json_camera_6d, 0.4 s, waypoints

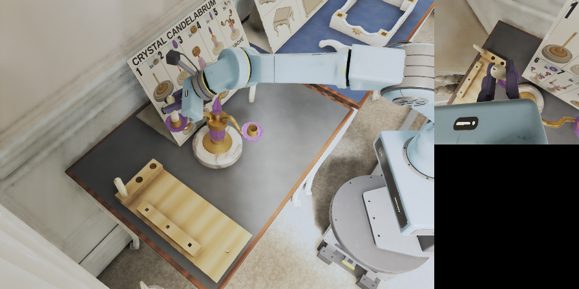R -112 -103 815, -82 31 48, -1 -85 53, 17. Camera 878, -1 -55 -84
{"arm": {"position": [-0.112, -0.103, 0.815], "rotation": [-0.567, -0.435, -0.699, -0.009, -0.846, 0.534], "gripper": 0.017}}

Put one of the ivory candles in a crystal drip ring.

{"arm": {"position": [-0.112, -0.101, 0.816], "rotation": [-0.567, -0.430, -0.703, -0.009, -0.850, 0.527], "gripper": 0.031}}
